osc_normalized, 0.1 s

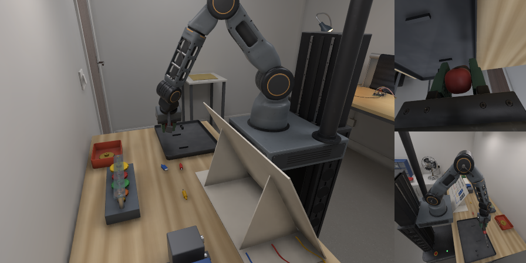R 420 -188 92, 0 -39 -92, 100 1 -1, 31. Base. Camera 566 717 498, -26 -86 -43, -96 29 -1

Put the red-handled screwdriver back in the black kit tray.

[-0.001, 0.035, -0.080, 0.105, 0.002, 0.000, 1.00, 0.000, 0.000, 0.000]
